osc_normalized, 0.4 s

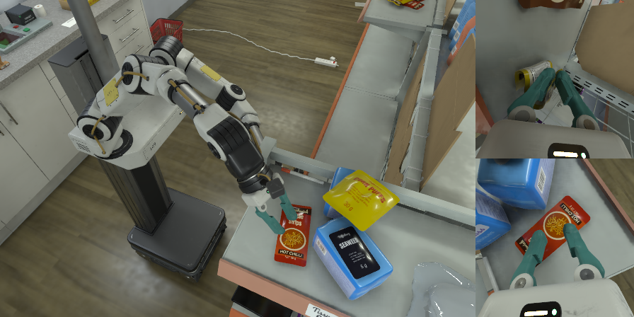R 675 -317 394, 68 -21 -71, -30 -95 0, 24. L 708 -28 40, 86 -4 -51, 51 -2 86, 1. Camera 743 -625 961, -30 56 -77, 90 43 -4

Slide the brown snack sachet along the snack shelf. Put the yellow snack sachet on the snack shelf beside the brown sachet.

[0.000, 0.000, 0.000, 0.000, 0.000, 0.000, 0.34, -0.030, -0.006, -0.041, 0.000, 0.026, -0.007, 0.42]
